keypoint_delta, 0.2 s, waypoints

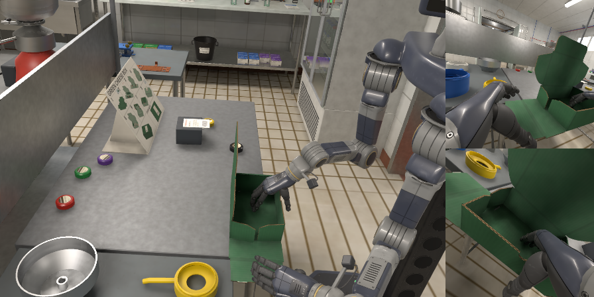R 214 823 959, -1 100 -1, -100 -1 -7, 96, tips 15 -12 123, 21 106 124, 4 105 126, -13 107 122, -28 103 103. L 192 775 668, -17 54 83, 95 31 -1, 96, tips 15 12 123, 21 -105 124, 4 -106 125, -12 -107 122, -28 -104 102. Base. Camera 840, 3 53 85, 100 -6 0

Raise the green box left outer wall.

R495513501514493501515507499t500499501i500500500m503504501r500500500l500502500 L495517475471504503491478500t500500500i501499500m499500500r500500500l500500500
